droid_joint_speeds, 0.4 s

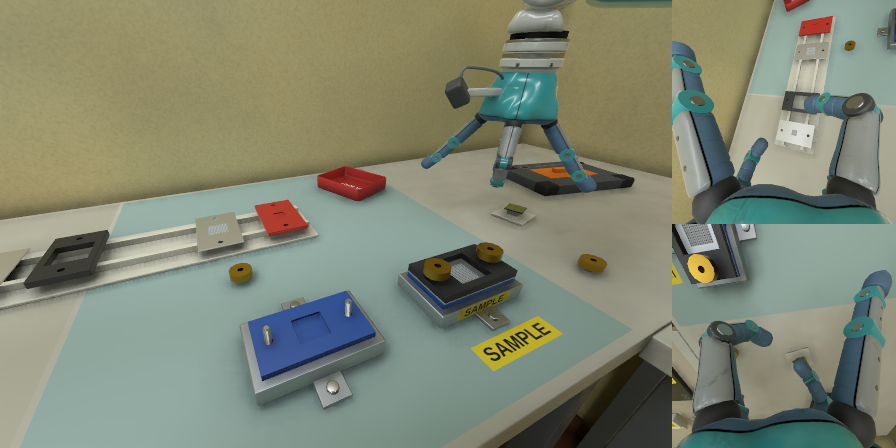R joints 67 53 -58 91 -98 93 -96, 506 -260 86, 1 0 -100, 82 -57 0, 36, tips 0 -25 111, 92 0 112, 0 25 111, -93 0 111. L joints 12 107 -18 127 -68 24 -86, 428 340 191, 58 -50 -64, -46 -85 25, 59, tips 0 36 117, 96 0 108, 0 -36 116, -96 0 108. Torso joints 449. Base. Head -6 29. Camera 167 -10 219, 87 -10 -48, -11 -99 0

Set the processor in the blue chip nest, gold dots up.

[-0.04, 0.03, 0.00, -0.59, -0.04, -0.11, -0.02, 0.72, 0.000, 0.000, 0.000, 0.000, 0.000, 0.000, 0.000, 0.000, 0.000, 0.000, 0.000, 0.000, 0.00, 0.00, 0.00, 0.00, 0.00, 0.00, 0.00, 0.54, 0.000, 0.000, 0.000, 0.000, 0.000, 0.000, 0.000, 0.000, 0.000, 0.000, 0.000, 0.000, 0.000, 0.000, 0.000, 0.000, 0.00, 0.00]
